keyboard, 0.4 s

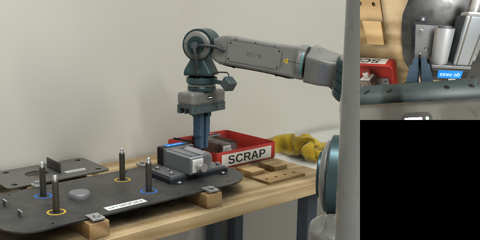R 48 303 1309, 0 100 -1, -70 0 -71, 4. Camera 1192, 0 19 98, 100 0 0

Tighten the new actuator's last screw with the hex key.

> d1 f4 x4
